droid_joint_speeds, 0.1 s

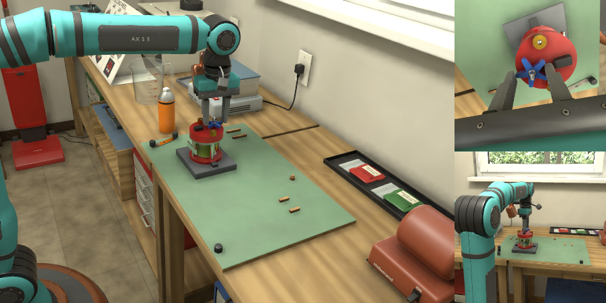R joints 23 -2 95 0 86 -90, 592 -225 143, 0 0 -100, -92 40 0, 43. Camera -95 -883 621, 64 57 -52, 69 -72 6

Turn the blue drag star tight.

[0.01, 0.00, 0.00, 0.00, 0.00, 2.08, 0.70]
